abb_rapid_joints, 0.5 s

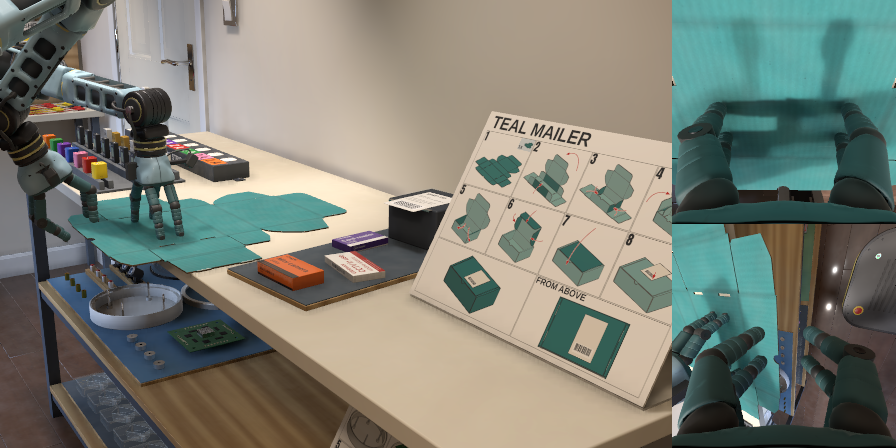R joints 118 -16 -122 125 -110 62 142, 284 48 878, 43 3 -90, -90 -6 -44, 39, tips 19 -28 131, 19 28 131, -19 28 131, -19 -28 131. L joints 67 38 -86 101 -111 83 -22, 447 124 834, 1 0 -100, 7 -100 0, 112, tips 19 67 131, 19 -68 130, -19 -69 130, -19 68 130. Torso joints 702. Base. Camera 19 -1390 1275, 46 85 -28, 88 -48 -1
T_ROB_R: MoveAbsJ [117.6,-16.0,-121.5,124.6,-109.9,62.0,141.6], vmax, fine, tool0;
T_ROB_R: g_MoveTo 39.4;
T_ROB_R: Set_thumb [18.6,-27.7,131.2];
T_ROB_R: Set_index [18.6,27.9,131.3];
T_ROB_R: Set_middle [-18.6,27.9,131.3];
T_ROB_R: Set_ring [-18.6,-27.9,131.3];
T_ROB_L: MoveAbsJ [67.1,37.7,-86.5,101.0,-110.6,82.7,-21.8], vmax, fine, tool0;
T_ROB_L: g_MoveTo 111.7;
T_ROB_L: Set_thumb [19.0,67.5,130.5];
T_ROB_L: Set_index [18.6,-67.9,130.2];
T_ROB_L: Set_middle [-18.6,-68.5,130.0];
T_ROB_L: Set_ring [-18.6,68.2,130.0];
Set_torso [701.8];
Set_base [0.0,0.0,0.0];

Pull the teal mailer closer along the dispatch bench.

T_ROB_R: MoveAbsJ [117.7,-15.9,-121.4,124.5,-109.7,62.0,141.4], vmax, fine, tool0;
T_ROB_R: g_MoveTo 39.8;
T_ROB_R: Set_thumb [18.6,-27.9,131.2];
T_ROB_R: Set_index [18.6,28.2,131.3];
T_ROB_R: Set_middle [-18.6,28.2,131.3];
T_ROB_R: Set_ring [-18.6,-28.2,131.3];
T_ROB_L: MoveAbsJ [65.4,40.2,-87.6,107.5,-112.2,82.9,-17.4], vmax, fine, tool0;
T_ROB_L: g_MoveTo 104.1;
T_ROB_L: Set_thumb [18.0,63.9,131.5];
T_ROB_L: Set_index [18.6,-62.7,132.2];
T_ROB_L: Set_middle [-18.6,-61.6,133.0];
T_ROB_L: Set_ring [-18.6,62.8,132.1];
Set_base [-0.1,-0.1,0.0];
